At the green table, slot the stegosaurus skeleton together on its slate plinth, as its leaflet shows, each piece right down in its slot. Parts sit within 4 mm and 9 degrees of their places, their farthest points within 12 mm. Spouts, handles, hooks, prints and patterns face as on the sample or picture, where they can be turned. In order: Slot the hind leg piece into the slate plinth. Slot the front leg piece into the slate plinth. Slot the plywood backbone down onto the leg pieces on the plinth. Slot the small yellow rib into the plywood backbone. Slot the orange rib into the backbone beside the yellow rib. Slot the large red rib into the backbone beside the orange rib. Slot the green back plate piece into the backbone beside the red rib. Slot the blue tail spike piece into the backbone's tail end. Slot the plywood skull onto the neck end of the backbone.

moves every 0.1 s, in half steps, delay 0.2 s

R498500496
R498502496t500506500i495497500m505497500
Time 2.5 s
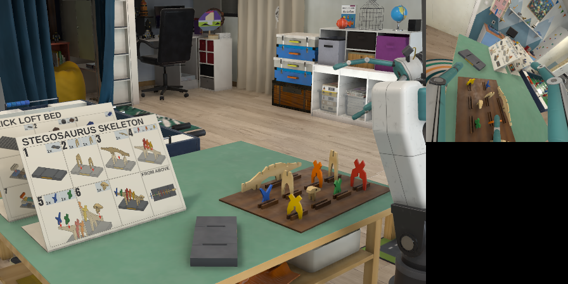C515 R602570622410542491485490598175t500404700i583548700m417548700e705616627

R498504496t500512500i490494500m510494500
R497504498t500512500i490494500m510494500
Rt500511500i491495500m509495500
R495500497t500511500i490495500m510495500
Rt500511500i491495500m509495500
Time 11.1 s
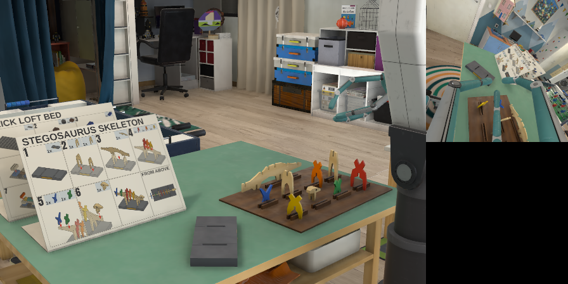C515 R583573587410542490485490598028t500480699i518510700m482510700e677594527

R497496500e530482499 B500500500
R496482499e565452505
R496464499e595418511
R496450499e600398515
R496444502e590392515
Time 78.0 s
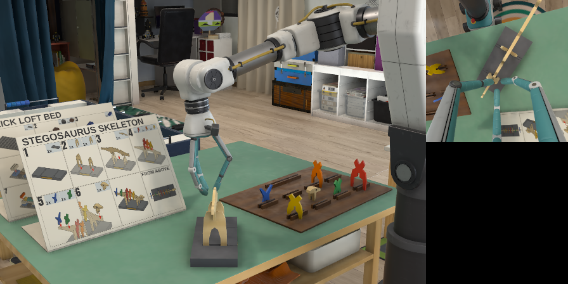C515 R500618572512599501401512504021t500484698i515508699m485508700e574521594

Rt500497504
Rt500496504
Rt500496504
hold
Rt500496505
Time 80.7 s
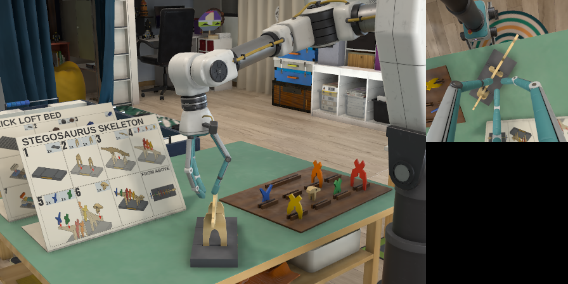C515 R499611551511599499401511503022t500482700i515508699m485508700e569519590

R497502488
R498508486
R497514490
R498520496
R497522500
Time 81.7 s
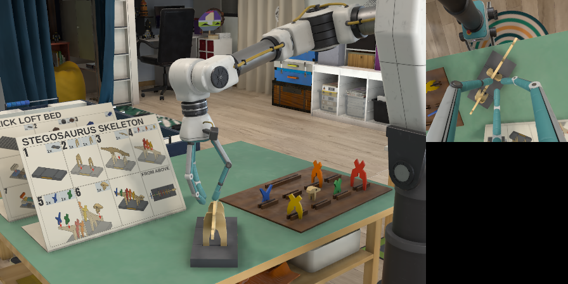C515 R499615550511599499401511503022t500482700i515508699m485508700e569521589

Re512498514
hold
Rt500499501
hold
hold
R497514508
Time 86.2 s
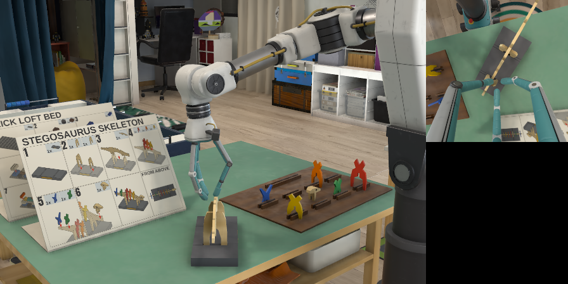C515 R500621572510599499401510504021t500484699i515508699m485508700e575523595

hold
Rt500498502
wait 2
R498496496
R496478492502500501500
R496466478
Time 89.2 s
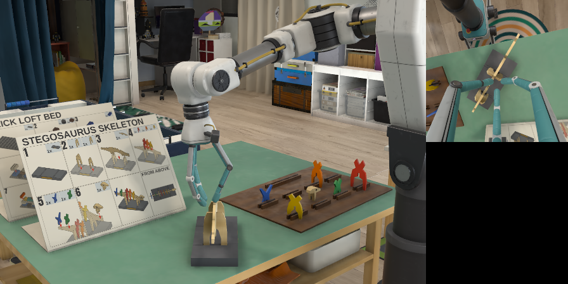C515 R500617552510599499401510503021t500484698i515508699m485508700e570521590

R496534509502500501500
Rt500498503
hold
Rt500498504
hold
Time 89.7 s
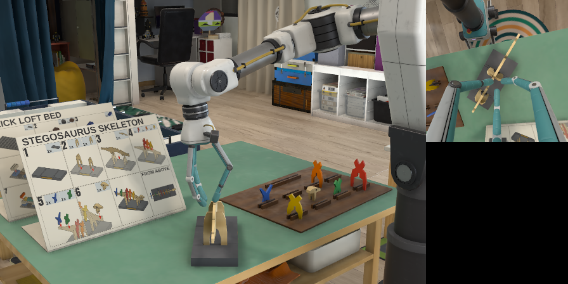C515 R500617552511599499401511503021t500483698i515508699m485508700e569522589

Rt500498504
hold
Rt500497503
Rt500497503
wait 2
R498512503502500501500t500494503i503502500m497502500
R497488500t500493503
R498476496t500493503
R501470491501500506500t500496501
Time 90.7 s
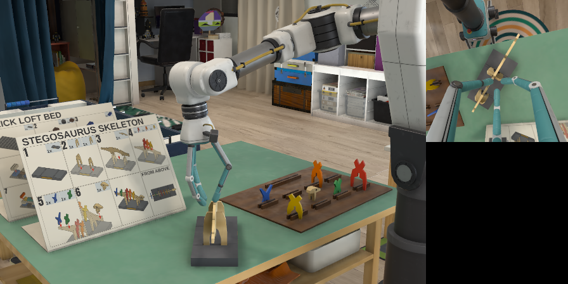C515 R500616552512599499401512503022t500483700i515509699m484509700e569522589

R511478478503500510500t500502498
R517494470504500515500t500503497e528484533
R519506467503500517500t500503498e528486533
R517508470502500514500e526490529
R508508479500500510500
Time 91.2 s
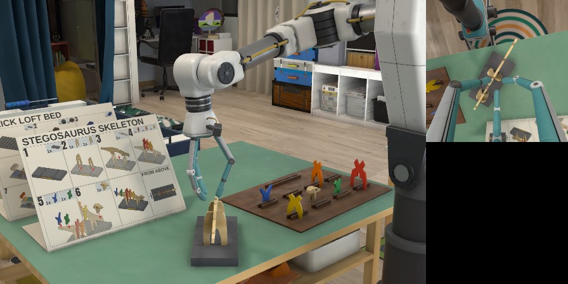C515 R501612549507600501400507503029t500479700i518510700m482510700e571519592

hold
hold
hold
R497504500
hold
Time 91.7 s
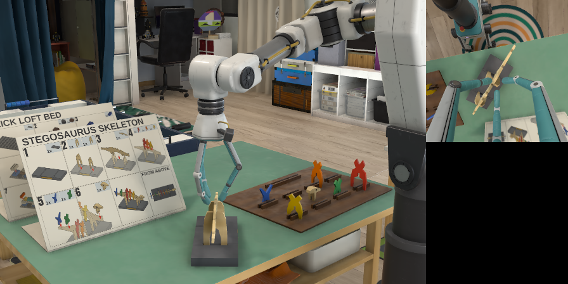C515 R503613545500600502400500504028t500480700i518510700m482510700e573518595

hold
R502520501500502503500
R504536501501502506500
R504548501500502507500
R500544500499500504500
R496532502
hold
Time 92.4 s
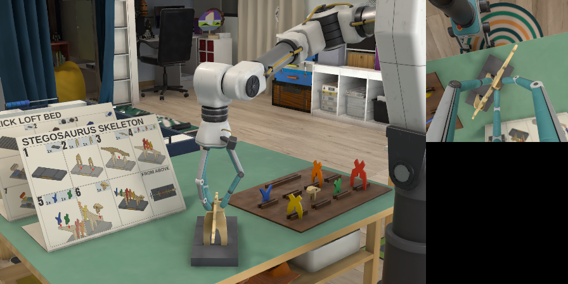C515 R503617545497600502400497504028t500480700i518510700m482510700e575521595

hold
hold
hold
R497504500t500505500i496497500m505497500
hold
Rt500505500i496498500m505497500
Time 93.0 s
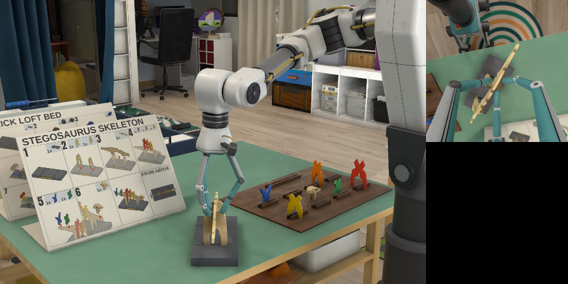C515 R503620545497600502400497504028t500480700i518510700m482510700e575523595

Rt500505500i495498500m505497500
Rt500505500i496498500m505497500
Rt500505500i496497500m505497500
Rt500501500i496497500m505497500
Ri495497500m506497500
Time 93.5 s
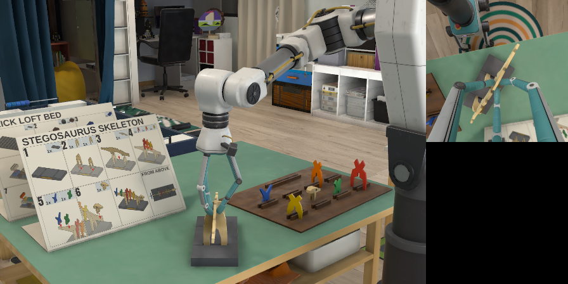C515 R503620545497600502400497504010t500489700i510506700m491506700e575523595

Ri500500499m506496499
Rt500510497i491494496m510493495
Rt500524489i474484486m525484485
Rt500536482i460476475m539475473
Rt500538481i459474473m541473471
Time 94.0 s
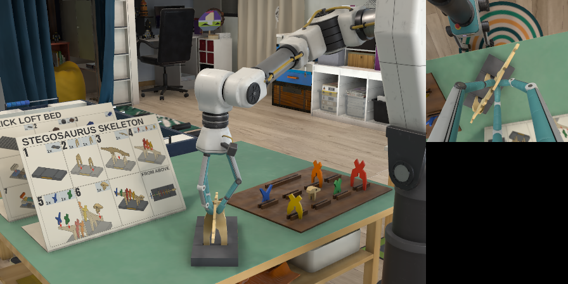C515 R503620545497600502400497504003t500490700i506504699m496504700e575523595

Rt500536482m540472471
Ri461473473
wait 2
Rm539471471
hold
R497496500i462472473
R497488500
R497480500
R497474500m538470471
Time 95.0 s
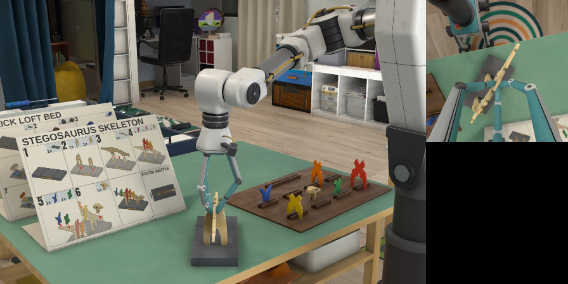C515 R503620545497600502400497504000t500492698i504504698m497504699e575523595

R497470500
R496464502i463472474
R497462505
R496464512498500499500
R499472522496500499500
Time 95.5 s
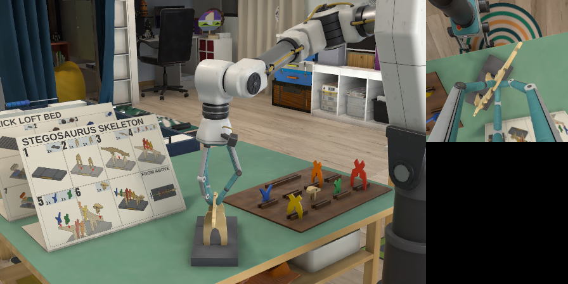C515 R503613546497600502400497504000t500492698i504504698m497504699e576519597

R498480533494500498500
R499484539491500499500
R498488538492502497500i464471475m537469471e535486530
R496492527e524484522
R497498515498500499500
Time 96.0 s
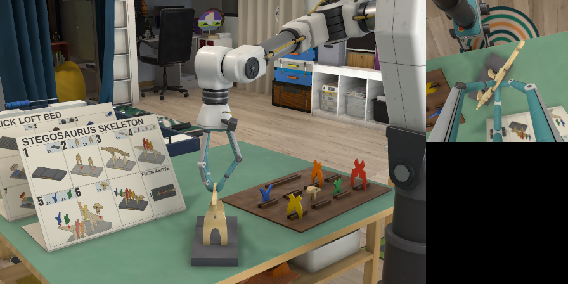C515 R504608550497600498400497504000t500492698i504504698m497504699e579517600

hold
hold
hold
Ri465471476m536469472
hold
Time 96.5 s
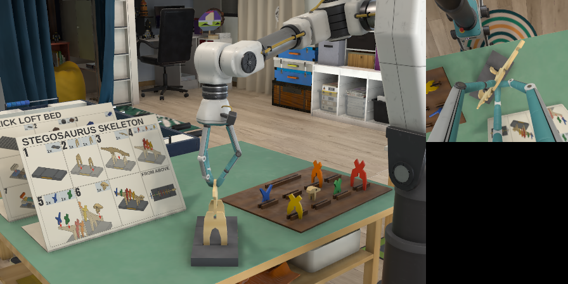C515 R504606553498600495400498505000t500492698i504504698m497504699e581516601

hold
R498500496
R496496492
R497490490503500500500
R496488492507502500500i466471476m536468472
R496494495517502500500
R495504497526502499500
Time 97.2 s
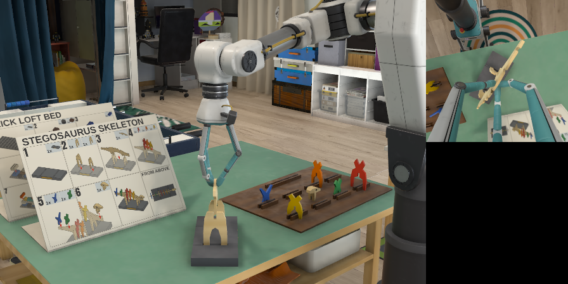C515 R504605552498600496400498505000t500491698i504503698m497503699e580515601

R495512497536502498500
R493516495538502498500i467471477m535468473
R495516497536500498500
R496512499527500500500
R496508502517500500500
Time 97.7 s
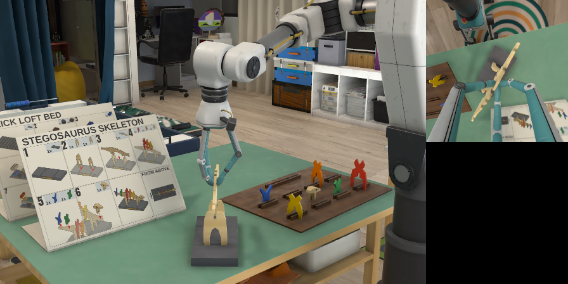C515 R504606552498599514400497506000t500491698i504503698m497503699e573512595

hold
hold
Rm533468473
R497504500
hold
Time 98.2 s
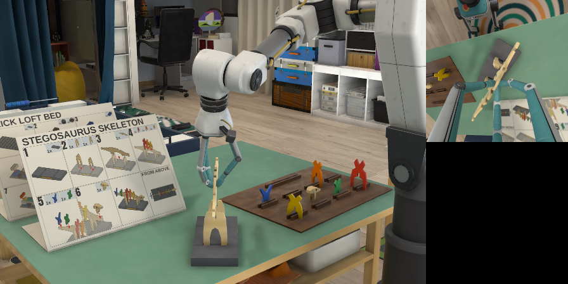C515 R503607553498596526400497505000t500491698i504503698m497503699e569511591

Ri468471477
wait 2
R496504499493500500500
R496502499488500499500t500538481i469471478m532467474
R496502499483500500500
R497502498480498500500
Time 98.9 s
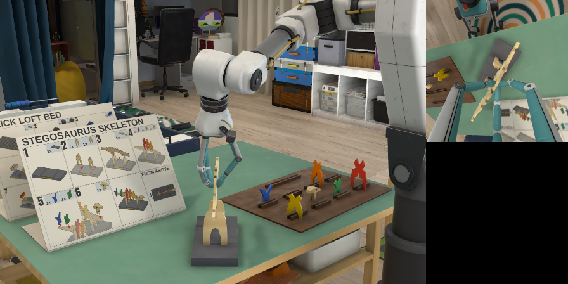C515 R503607553498597526400497505000t500491698i504503698m497503698e569511591

R497502498479498502500
R497502498482498502500
hold
hold
hold
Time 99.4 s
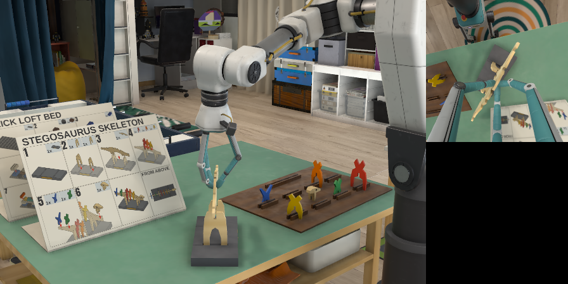C515 R503607551497599513400497505000t500490698i504503698m497503699e574513596

Ri470471479m531467475
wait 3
R496512502498500499500
R496518502
R496524502i471471479m530466475
R496524502
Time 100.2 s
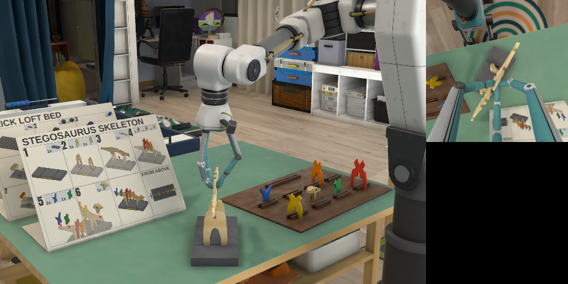C515 R503607551497599510400497505000t500490698i504502698m497502699e575514596

R496524502
R497524500e508504506
R496524499i472471480e508504506
R496524499e508504506
R496526499e510508507
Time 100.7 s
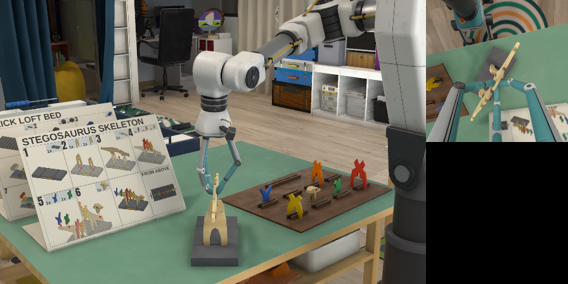C515 R503611551498599510400497505000t500490699i504502698m497502698e574516596

R497522500e509502509
R497518500i473471480m529466475e510502510
hold
hold
hold
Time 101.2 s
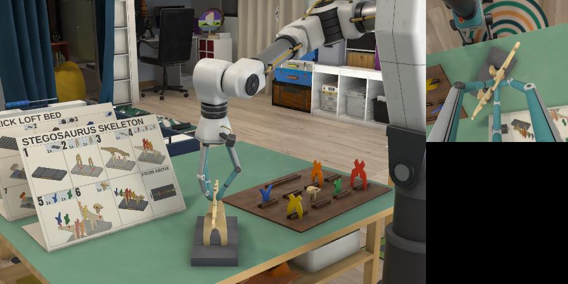C515 R503615551498600510400497505000t500490699i504502698m497502698e574517595

hold
hold
Rm528467476
hold
Ri474470480
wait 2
R497504505
R496504512499500502500
R497506515494500501500
R497510515492500501500
R496514512490500500500
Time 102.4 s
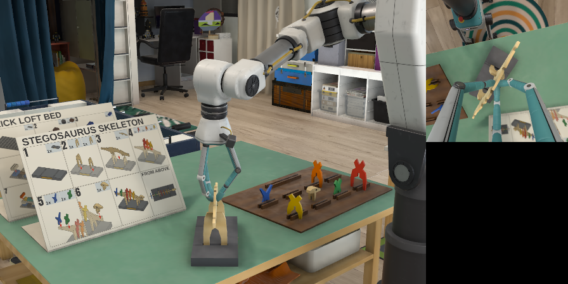C515 R503615552497600509400497505000t500489699i505502698m497502698e575518596

R497518508492500501500
R497520505494500501500
R498522503
R498518503498500499500
hold
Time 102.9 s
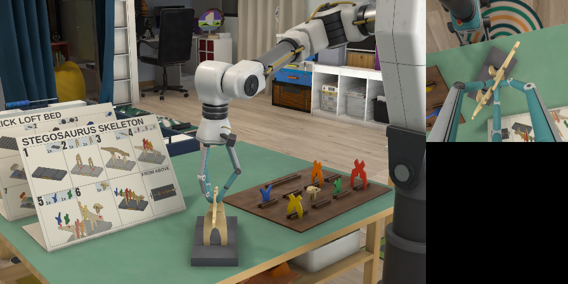C515 R503617553496600503400496505000t500489699i505501698m497502698e578520598

hold
hold
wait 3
R497510498t500540480i474470481m528467477
R497516498
R497522498
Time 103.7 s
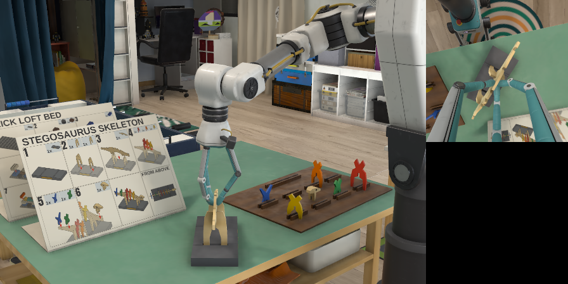C515 R503618553497600503400497505000t500489699i505502698m497502698e578521598

R497524498
hold
hold
hold
hold
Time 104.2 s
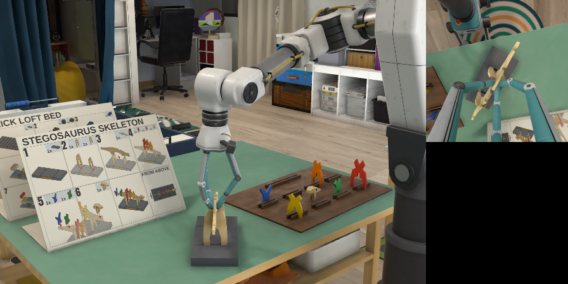C515 R503621553497600503400496505000t500489699i505502698m497502698e578522597

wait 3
R496506499t500521492i485486492m516485491
R493504500t500501500i500500501m500500501
Rt500499500i501500500m499500500
R493502500t500499500i501500500m499500500
R494490501t500499499i502500499m499500499
R496472499t500498499i502501499m498501499
R497446500t500492500i510506500m488506500
